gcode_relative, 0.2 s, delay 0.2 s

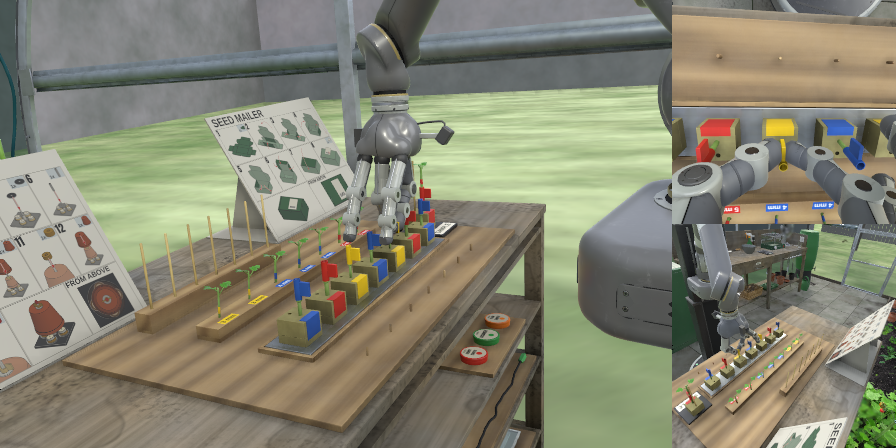R 565 -164 102, -2 8 -100, -15 98 8, 0, tips 0 -13 175, 30 94 177, 0 8 177, -30 98 175. Camera -17 679 381, 62 -74 -26, -78 -62 -8

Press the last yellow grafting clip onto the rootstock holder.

M100 (middle) 0.0 1.0 1.6
